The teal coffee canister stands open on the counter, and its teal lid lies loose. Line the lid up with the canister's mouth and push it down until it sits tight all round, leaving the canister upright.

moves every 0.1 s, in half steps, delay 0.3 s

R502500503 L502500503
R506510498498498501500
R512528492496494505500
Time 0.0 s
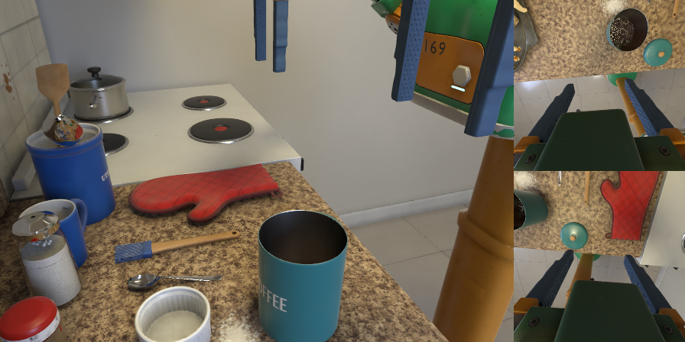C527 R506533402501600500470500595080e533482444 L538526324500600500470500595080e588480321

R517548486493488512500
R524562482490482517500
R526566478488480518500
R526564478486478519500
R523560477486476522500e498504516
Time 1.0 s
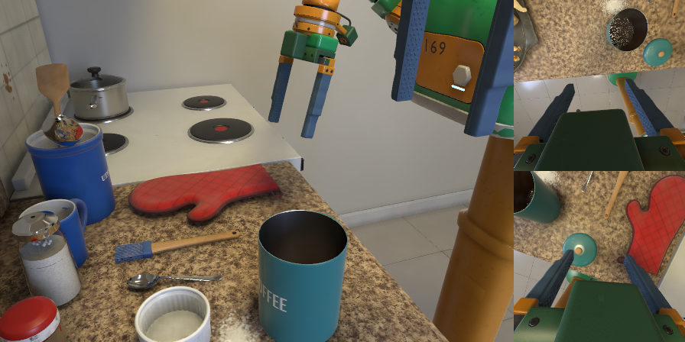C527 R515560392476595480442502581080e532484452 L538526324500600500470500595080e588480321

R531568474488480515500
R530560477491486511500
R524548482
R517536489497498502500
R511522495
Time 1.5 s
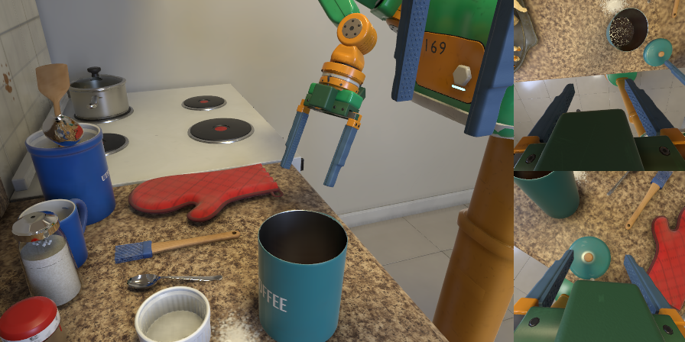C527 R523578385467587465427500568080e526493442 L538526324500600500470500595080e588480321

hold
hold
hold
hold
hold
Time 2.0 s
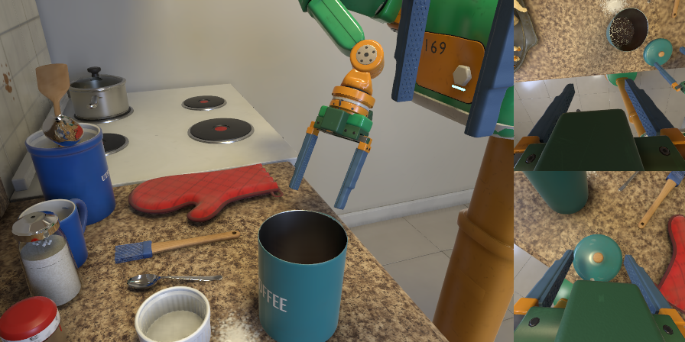C527 R525583383466587463426500568080e524499438 L538526324500600500470500595080e588480321

R501500504
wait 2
R502504503500500500488
R500518500
R497532495500500500482
R497540495e489544495
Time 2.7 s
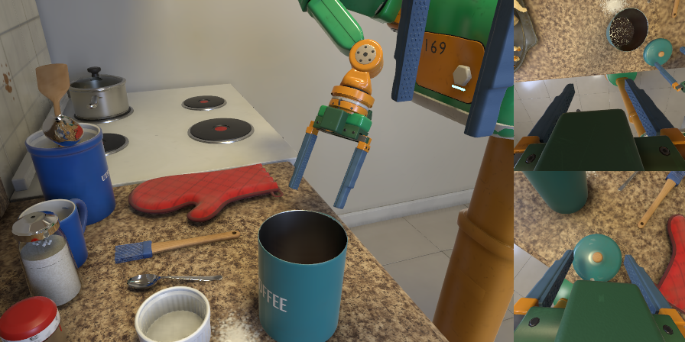C527 R525583384466587463426500568080e524499438 L538526324500600500470500595080e588480321

R497540495498500501488e491550497
R498532497e493538500
R502520499e496522501
R503510501
hold
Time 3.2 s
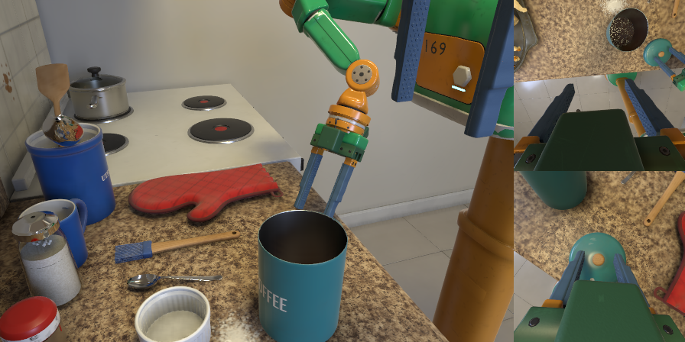C527 R524593382466587463426500568044e522510437 L538526324500600500470500595080e588480321

hold
R501500504500500500460
R501500504500500500460
R501500502500500500460
R501500502500500500477
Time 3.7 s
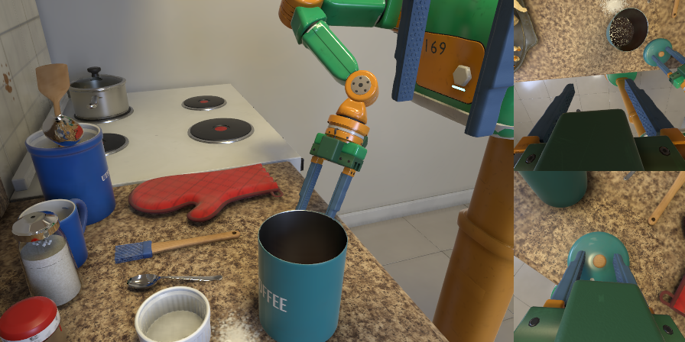C527 R524595381466586463426500568044e521511436 L538526324500600500470500595080e588480321

hold
hold
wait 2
R502478503 L503500498
R503454501 L506500494
R503428498 L508498487
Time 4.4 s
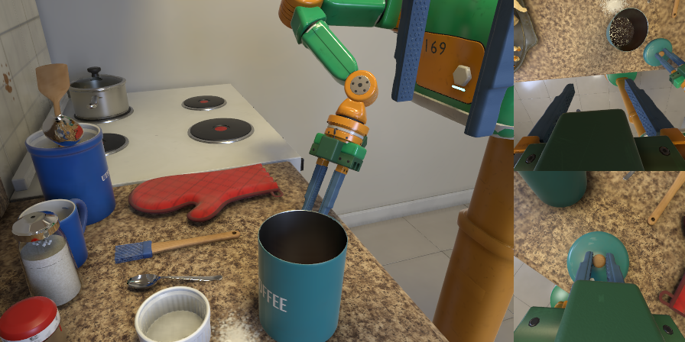C527 R524595382466587463426500568019e522511436 L538526324500600500470500595080e588480321

R501408494 L509498482
R498400487 L513500477
R496400476500500500500 L514500474
R490402461 L512500471
R488414443 L510500472
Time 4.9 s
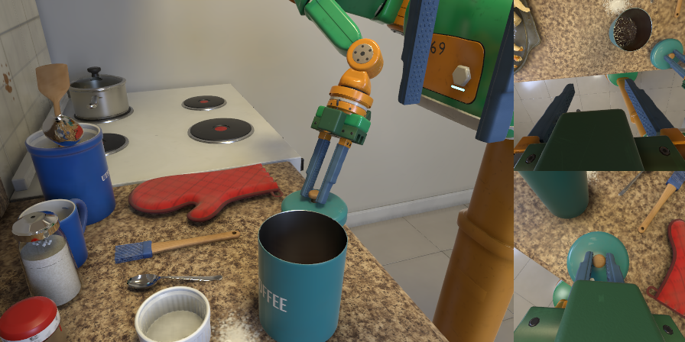C527 R524577380466587463426500568019e525495440 L539526320500600501470499595080e589481319

R486434425e522480454 L509500474
R483454410e517500436 L510500479
R480474402e513520426 L507500486
R480488402496498501500e515530422 L504500492
R480494417e517534428 L504498499
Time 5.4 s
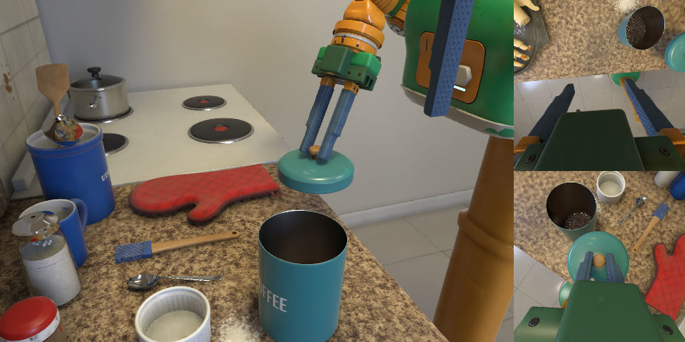C527 R520555365466587465427499568019e532486431 L542526312500600501470499595080e591483317

R484496434
R489498452497500502500
R495498467
R497498485
L502500503
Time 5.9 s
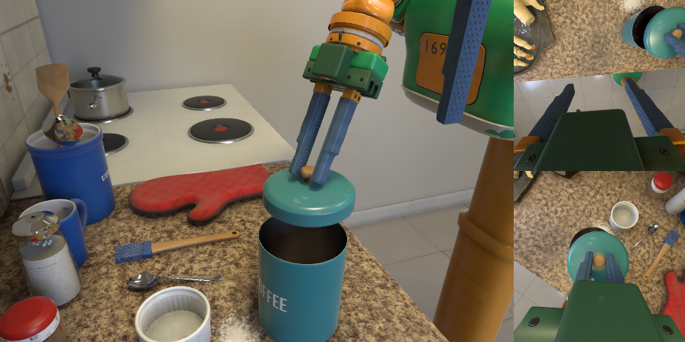C527 R514553342467587464426500568019e537494414 L543526310500600500470500595080e591483317

hold
hold
hold
hold
L503500505
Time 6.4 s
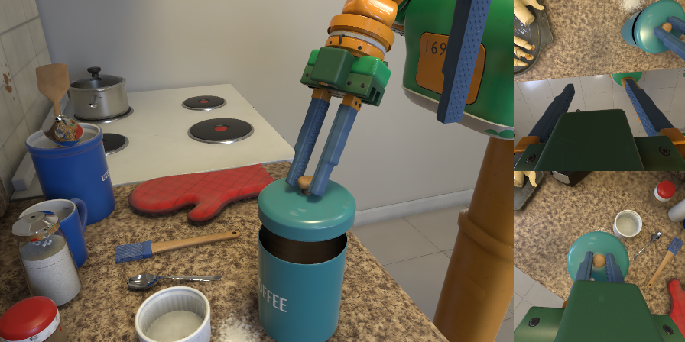C527 R513553338466587463426500568019e538496412 L543526310500600500470500595080e591483317

L504500507
hold
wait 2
R499512503
R498526501
R499530503
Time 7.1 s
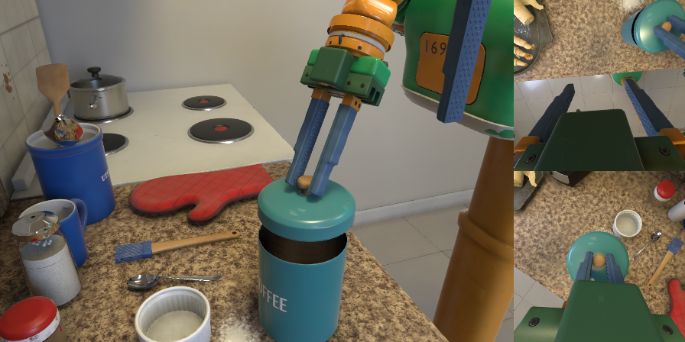C527 R513553338466587463426500568019e538496412 L543526310500600500470500595080e591483317

R502528503
R502522503
R503516505
R503514505
R502514503
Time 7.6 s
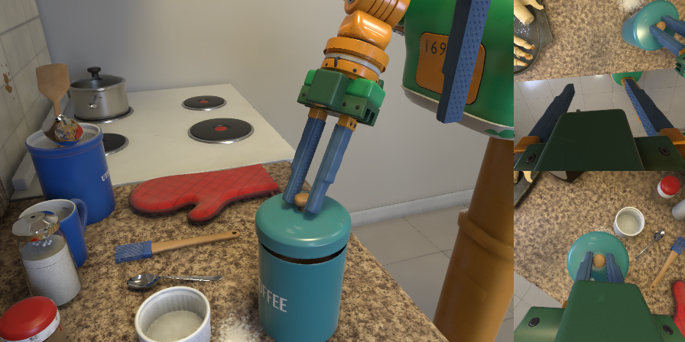C527 R513560338466587463426500568019e537499411 L543526310500600500470500595080e591483317

R502514503
R502514503
R501512504
R501512504
hold
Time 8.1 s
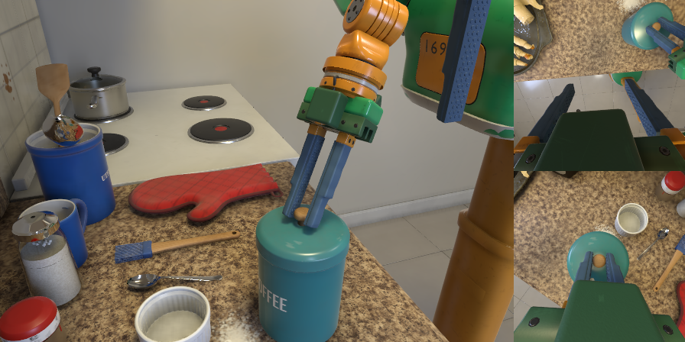C527 R513564338466587463426500568019e537501410 L543526310500600500470500595080e591483317

hold
hold
hold
R501508504
R501504504501500497512
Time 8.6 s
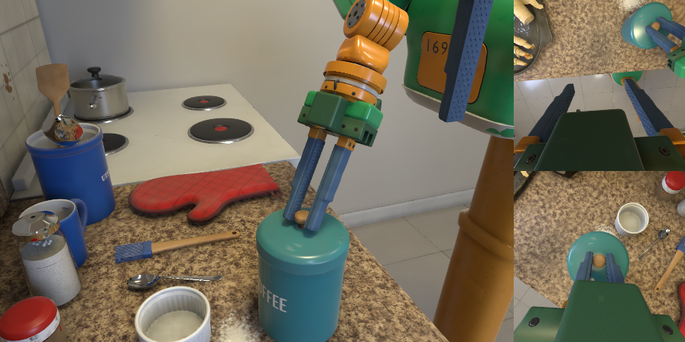C527 R513564338466586463426500568019e537501410 L543526311500600500470500595080e591483317

hold
R502500503500500500500
hold
R503496505
R503482505
R506462508500500500514
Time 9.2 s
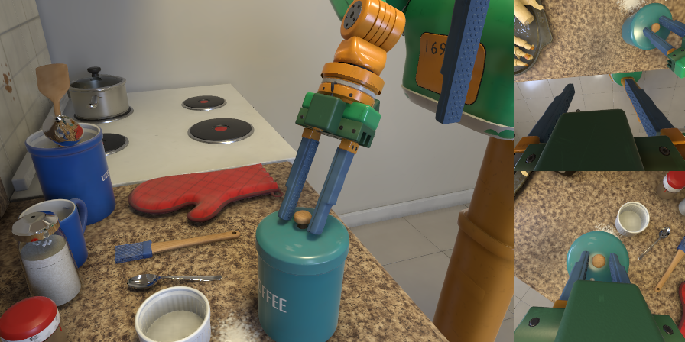C527 R513565338466587463426500568031e536501410 L543526310500600500470500595080e591483317

R511440519
R517428532500500500522
R526432545
R529446553500500500514
R525464548
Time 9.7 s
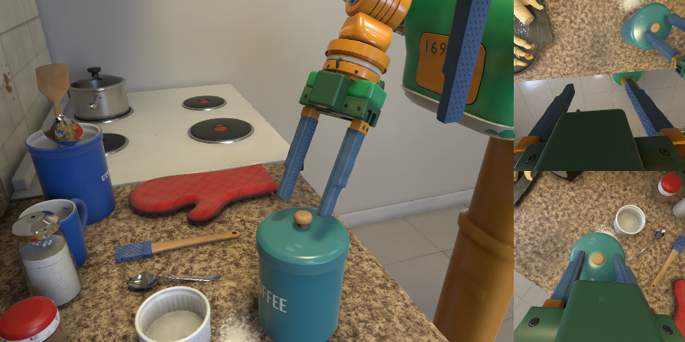C527 R514555341466587463426500567056e536493415 L543526310500600500470500595080e591483317

R519480535
R511492519
hold
R502500503
hold
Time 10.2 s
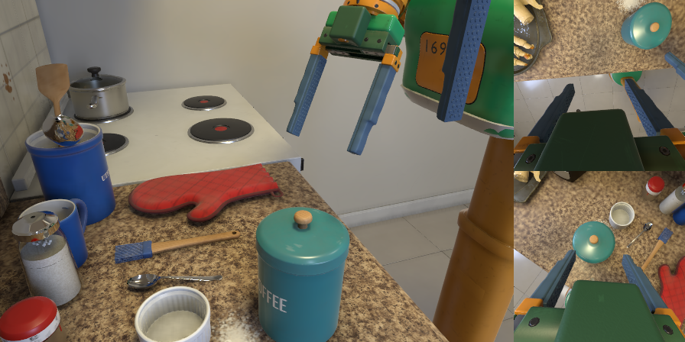C527 R520544351466586462426500567074e536485424 L543526311500600500470500595080e591483317

hold
hold
hold
hold
hold
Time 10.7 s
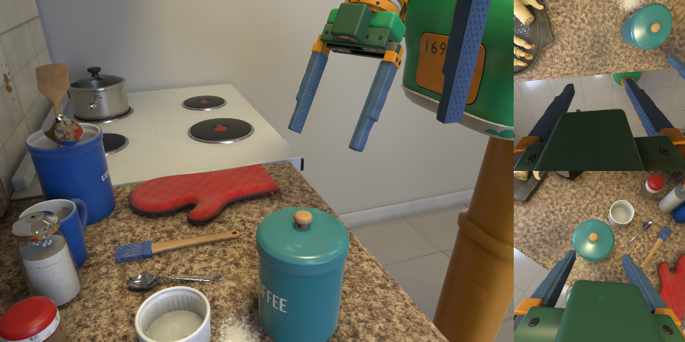C527 R520544351466587463426500567074e536485424 L543526310500600500470500595080e591483317

hold
hold
hold
hold
R502500503
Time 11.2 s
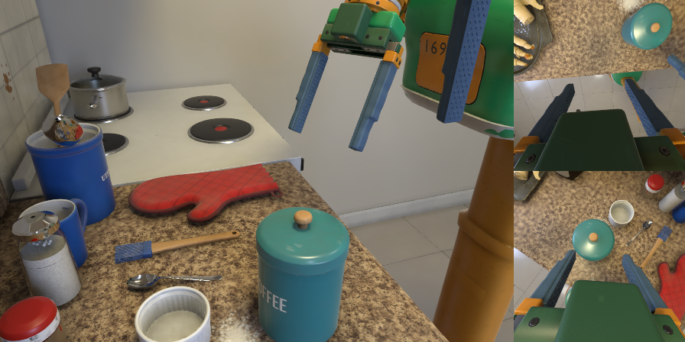C527 R520544351466587463426500567074e536485424 L543526310500600500470500595080e591483317

hold
hold
hold
hold
hold
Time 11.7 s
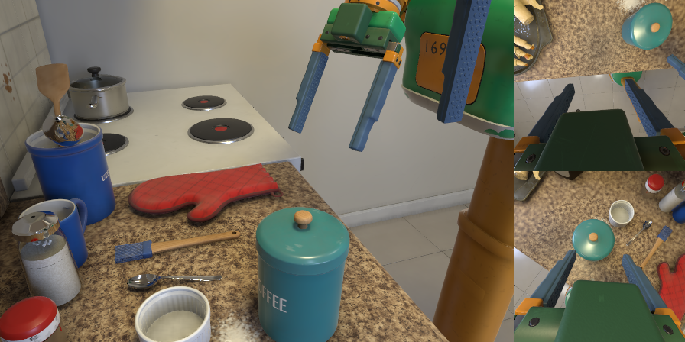C527 R520544351466587463426500567074e536485424 L543526310500600500470500595080e591483317

done
